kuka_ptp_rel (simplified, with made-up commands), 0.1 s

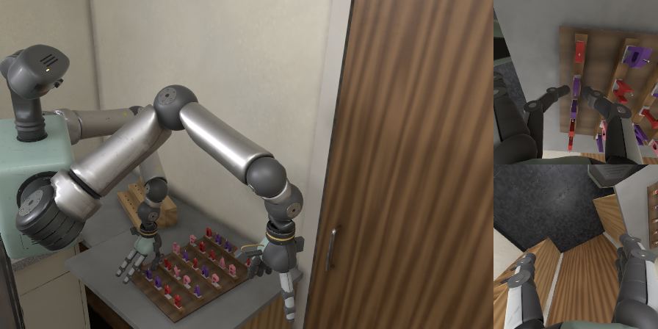R joints 128 -11 112 97 72 35 95, 501 -452 1297, 0 0 -100, 0 100 0, 126, tips 0 -75 145, 23 74 147, 0 74 147, -23 74 147. L joints 83 32 -125 118 -56 -20 11, 343 151 931, -5 -2 -100, 94 34 -6, 18, tips 0 19 145, 23 -103 129, 0 -17 146, -23 -103 129. Torso joints 932. Base. Camera 101 -1130 2006, 38 81 -45, 92 -40 5

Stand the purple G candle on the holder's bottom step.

L: GRIP(17.0)
L: SET_thumb({thumb_x 0.0, thumb_y -2.1, thumb_z 0.3})
L: SET_middle({middle_x 0.0, middle_y 1.3, middle_z 0.0})
